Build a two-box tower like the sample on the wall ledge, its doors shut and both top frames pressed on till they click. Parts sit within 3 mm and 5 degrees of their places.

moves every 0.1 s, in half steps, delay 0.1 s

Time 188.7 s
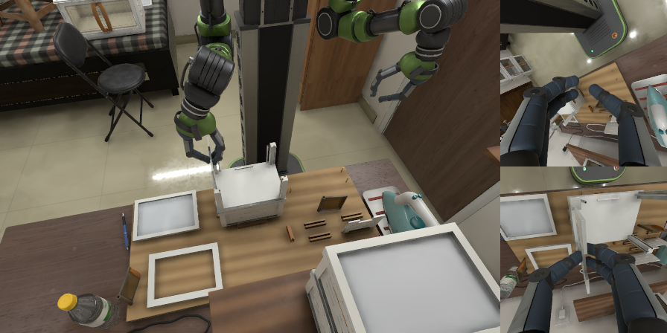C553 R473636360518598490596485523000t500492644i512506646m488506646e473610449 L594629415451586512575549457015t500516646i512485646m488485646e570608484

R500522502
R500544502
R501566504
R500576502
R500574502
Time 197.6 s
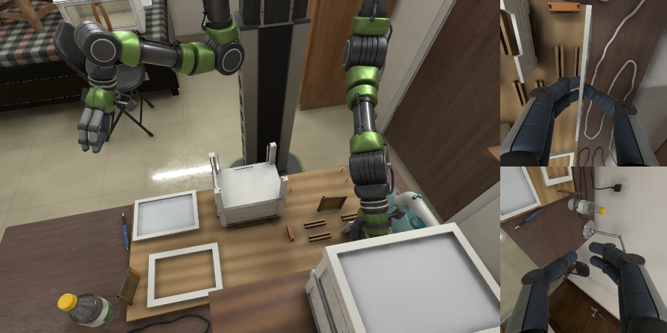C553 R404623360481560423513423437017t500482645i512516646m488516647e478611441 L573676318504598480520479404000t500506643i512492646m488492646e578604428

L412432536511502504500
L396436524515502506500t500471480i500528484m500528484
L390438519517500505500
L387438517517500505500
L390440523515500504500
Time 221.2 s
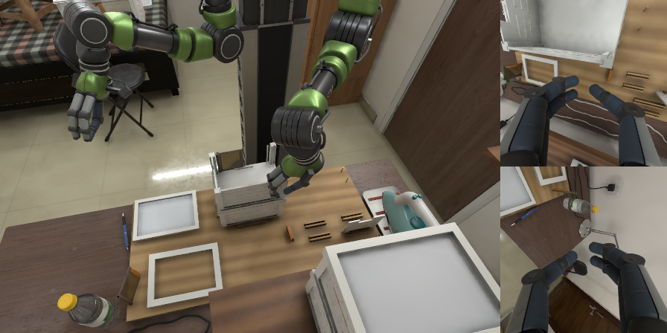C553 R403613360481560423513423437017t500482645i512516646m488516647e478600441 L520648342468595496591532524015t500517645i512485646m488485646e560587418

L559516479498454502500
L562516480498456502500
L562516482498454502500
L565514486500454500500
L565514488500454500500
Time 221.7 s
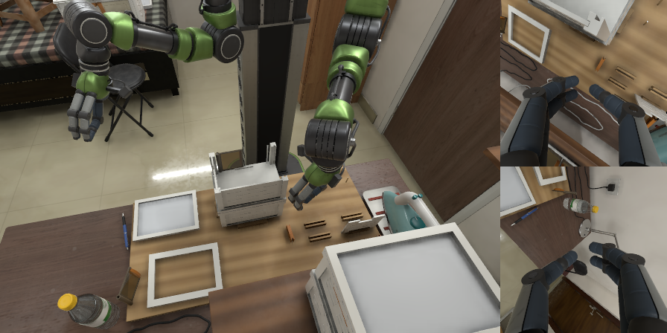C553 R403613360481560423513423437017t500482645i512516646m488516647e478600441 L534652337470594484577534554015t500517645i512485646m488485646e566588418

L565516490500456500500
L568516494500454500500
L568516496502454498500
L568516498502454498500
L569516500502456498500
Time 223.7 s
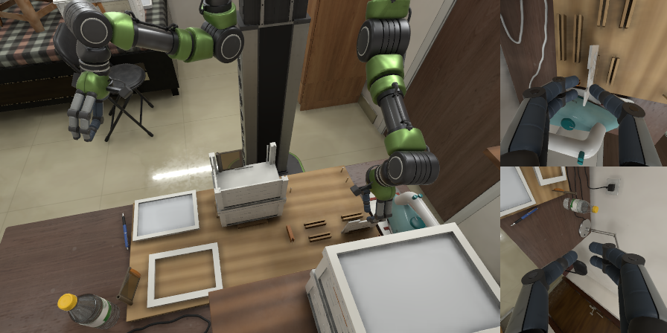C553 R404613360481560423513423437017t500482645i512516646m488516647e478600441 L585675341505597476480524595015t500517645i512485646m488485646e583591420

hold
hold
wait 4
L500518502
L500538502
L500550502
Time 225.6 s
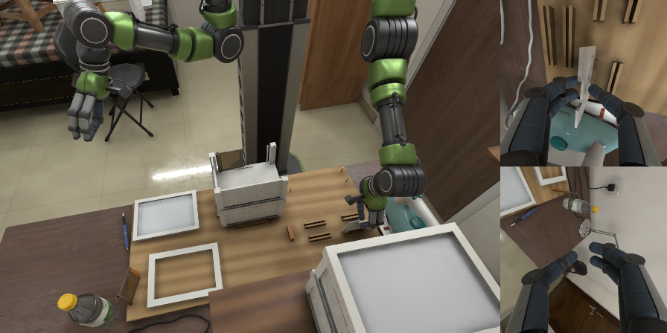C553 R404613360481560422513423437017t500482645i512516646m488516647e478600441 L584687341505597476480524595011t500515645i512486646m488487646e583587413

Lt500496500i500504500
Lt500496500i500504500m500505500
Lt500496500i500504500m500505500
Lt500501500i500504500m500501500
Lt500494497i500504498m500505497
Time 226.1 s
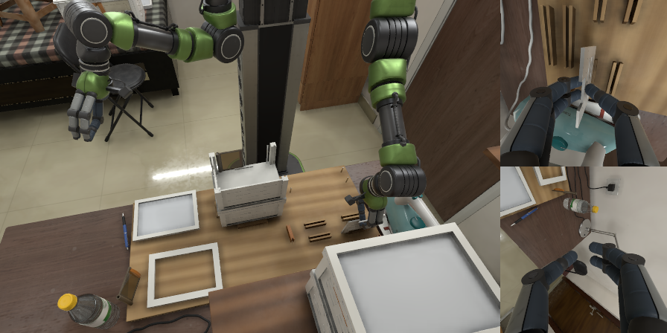C553 R404613360481560423513423437017t500482645i512516646m488516647e478600441 L584687341505597476480524595002t500510646i512491647m488492647e583587413

Lt500480489i500514493m500515492
Lt500469480i500523487m500524486
Lt500467477i500525485m500526484
Lt500469479
Lm500527485
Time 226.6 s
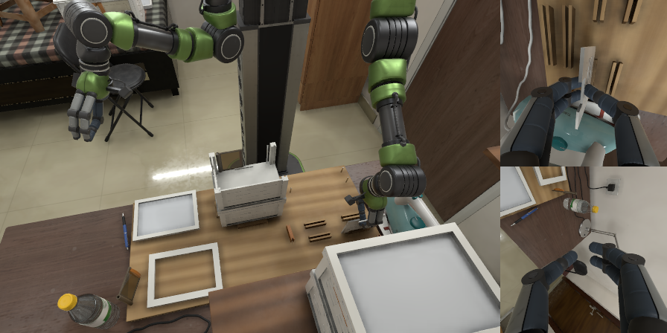C553 R404613360481560423513423437017t500482645i512516646m488516647e478600441 L584687341505597477480524595000t500507643i512493646m488493646e583587413

hold
Li500525485
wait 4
L500498500
hold
hold
hold
L500480502
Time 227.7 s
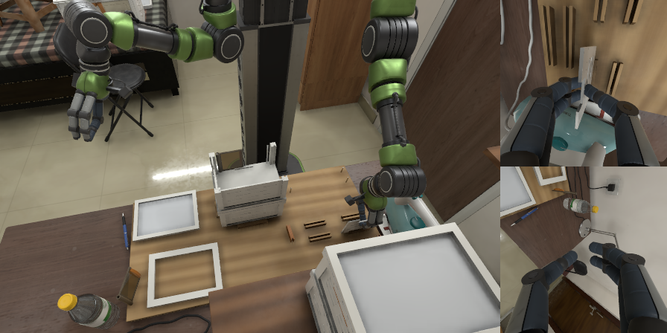C553 R404613360481560423513423437017t500482645i512516646m488516647e478600441 L584687341505597477480524595000t500508643i512493646m488493646e583586413

L500460502
L498442500498496498500
L493438497495492497500
L484446490493482493500
L475456484488474490500
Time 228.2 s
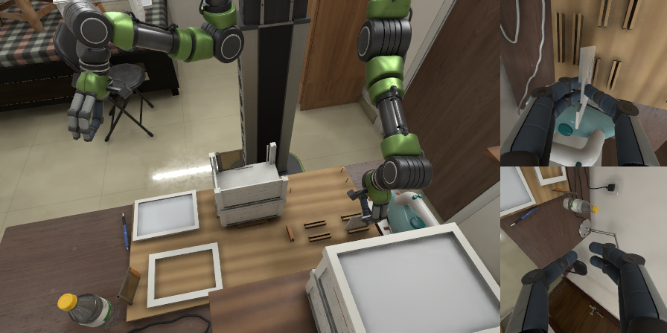C553 R404613360481560422513423437017t500482645i512516646m488516647e478600441 L583677340507597475477526594000t500507643i512493646m488493646e583590418

L467462481486466488500
L461462482484462490500t500471481i500526485m500527484
L457458486485460492500
L456458493487458494500
L455456499487458496500
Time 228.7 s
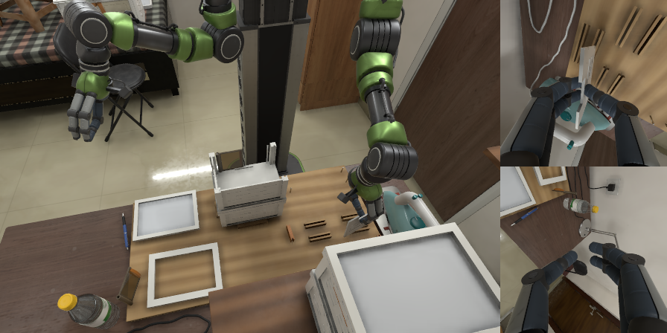C553 R404613360481560423513423437017t500482645i512516646m488516647e478600441 L577669336521593470458536583000t500508643i512493646m488493646e579592422

L452456503487458496500
L449456510488458500500
L448456514488458502500
L446456518490458504500
L443456523491458505500
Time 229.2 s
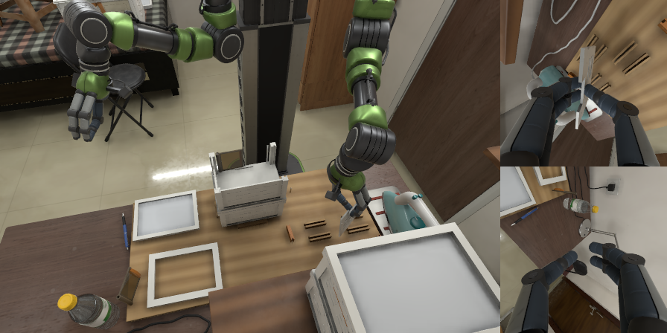C553 R403613360481560423513423437017t500482645i512516646m488516647e478600441 L565659337534589470433545559000t500508643i512493646m488493646e575593427

L441458527493458507500
L440458531493458509500
L437456536496458511500
L436456542496458511500
L434456547498458514500
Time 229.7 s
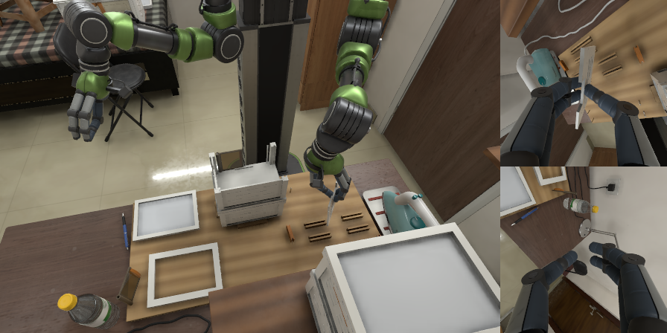C553 R403613360481560423513423437017t500482645i512516646m488516647e478600441 L551649343537590478416543532000t500508643i512493646m488493646e572595431

L433456551500458516500
L432458555503460518500
L430458559505460517500
L429456562505462519500
L429456564507462521500
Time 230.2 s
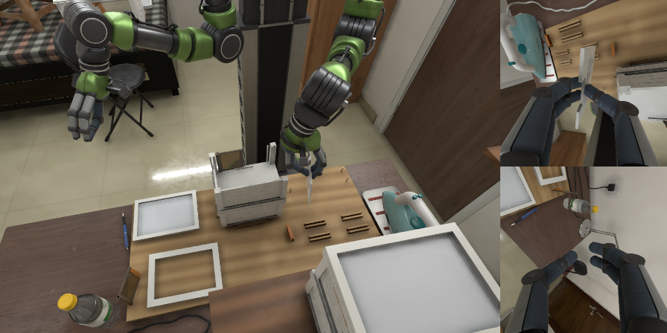C553 R403613360481560423513423437017t500482645i512516646m488516647e478600441 L535640354531594490405532504000t500508643i512493646m488493646e570596437

L433458565507466521500
L441460562509470519500i500526484
L453468550508476515500
L467476535506482511500
L479486523505490507500
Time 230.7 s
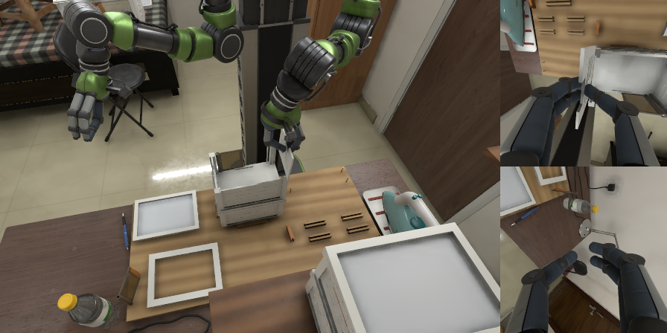C553 R403613360481560422513423437017t500482645i512516646m488516647e478600441 L521632367519598501403519483000t500508643i512493645m488493646e570597441

L488490516503494506500
hold
hold
L501498504
hold
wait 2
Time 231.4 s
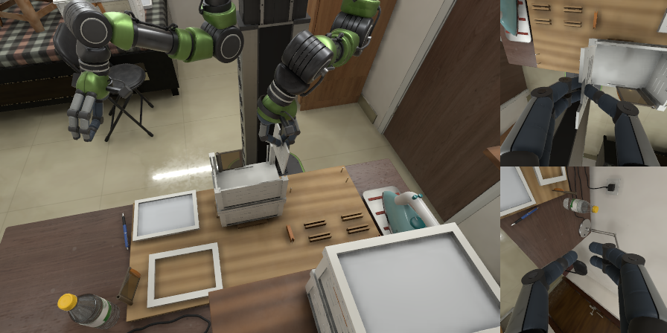C553 R403613360481560423513423437017t500482645i512516646m488516647e478600441 L519630370516599503404516479000t500508644i512493645m488493646e570598442

hold
hold
Lt500471482m500528483
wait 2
L502502502502500498500
L503504504501500494500
L503506504503500491500
L503508504503500491500
L503508504503500491500
L503508504503500491500
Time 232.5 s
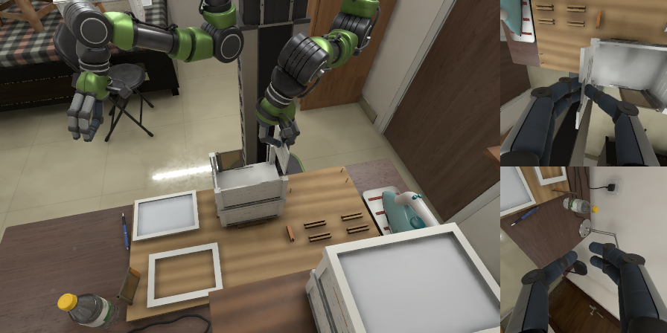C553 R403613360481560423513423437017t500482645i512516646m488516647e478600441 L519632370520598505404521480000t500508644i512493645m488494646e569597441

L503508504
L502512502
L502512502
L502512502
L503508504
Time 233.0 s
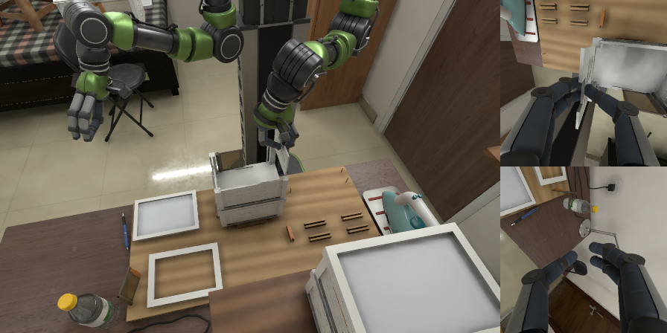C553 R403613360481560423513423437017t500482645i512516646m488516647e478600441 L519634370524597506405525480000t500508644i512493645m488494646e568597441

Lt500472482i500527483
hold
hold
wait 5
L503522504
L503546504
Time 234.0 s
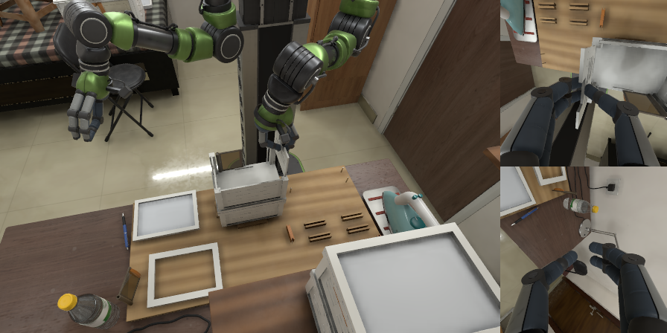C553 R403613360481560423513423437017t500482645i512516646m488516647e478600441 L519635370524597506405524480000t500508644i512493645m488494646e568597441

L503570504
L502578502
L502574502
L503562504
L503544504
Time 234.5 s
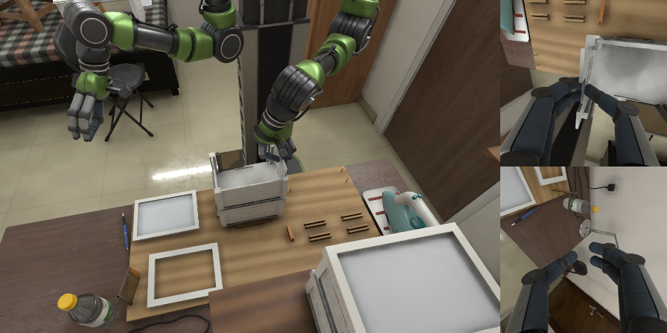C553 R403613360481560423513423437017t500482645i512516646m488516647e478600441 L519649370524597506405525480000t500508644i512493645m488494646e569598443

L503528504
L502514502
Lt500478488i500521488m500522488
Lt500492497i500508497m500508497
Lt500501500i500499500m500499500
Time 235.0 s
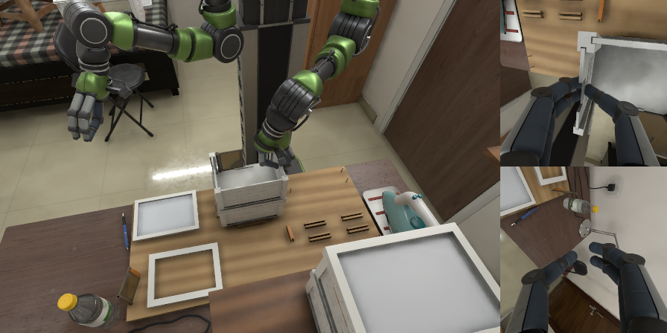C553 R403613360481560422513423437017t500482645i512516646m488516647e478600441 L519656370524597506405524480000t500508644i512493646m488493646e570598443

Lt500502500i500498500m500498500
Lt500503500i500497500m500497500
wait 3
Li500498500m500497500
Lt500502500i500497500
Lm500497500
Lt500502501
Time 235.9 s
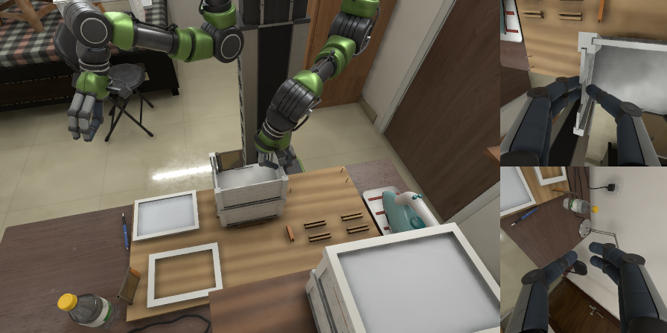C553 R403613360481560423513423437017t500482645i512516646m488516647e478600441 L520656370524597506405524480007t500513644i512489646m488488646e570598443

hold
Li500499501m500499500
L501496504t500501500m500499500
L501474504t500501500
L500450502t500505500i500496500m500495500
L500424500i500495500
L500410500
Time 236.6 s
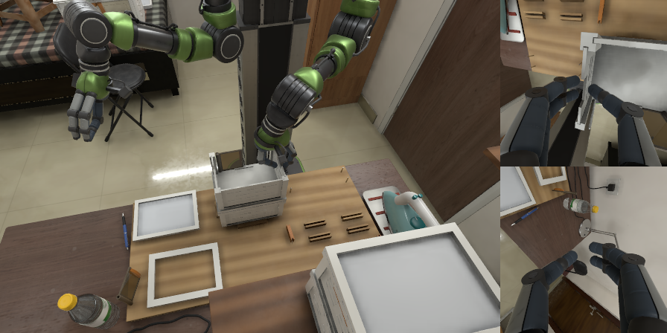C553 R403613360481560423513423437017t500482645i512516646m488516647e478600441 L519652370524597506405524480014t500516645i512486647m488485646e570598443

L500396502t500502500
L503390504
L503402504
L505422503
L503454504
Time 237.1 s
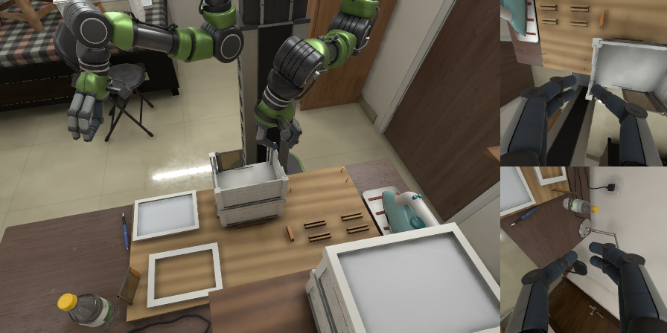C553 R403613360481560423513423437017t500482645i512516646m488516647e478600441 L519630370523597506405524480022t500520645i512481647m488481646e568597440

hold
hold
hold
hold
R502502502 L502502502
R500514502e498516498 L502514502e500516500
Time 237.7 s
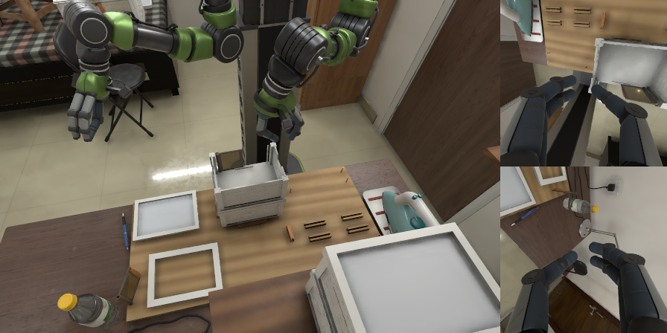C553 R403613360481560423513423437017t500482645i512516646m488516647e478600441 L519625370524597506405524480022t500520645i512481647m488481646e567596439

R501530504e498534498 L502532502e500534500
R503548504e500548500 L503550504e500548502
R502560502e503550504 L502560502e503552504
R502556502e502550502 L502558502e500550502
R503552504e500550500 L500552502e500550502
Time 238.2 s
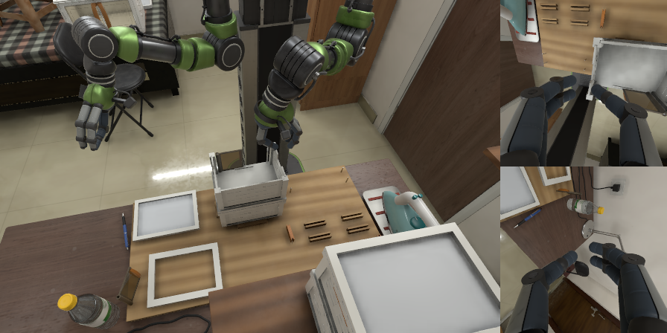C553 R403622360481560423513423437017t500482645i512516646m488516647e478607442 L520634370524597506405524480022t500520645i512481647m488481646e567603439

R503548504e500550500 L501548504e500550500
R501548504e498550500 L501548504e500550500
R500542502e497550496 L503544504e500550498
R500530502e493546495 L502530502e497544496
L502514502
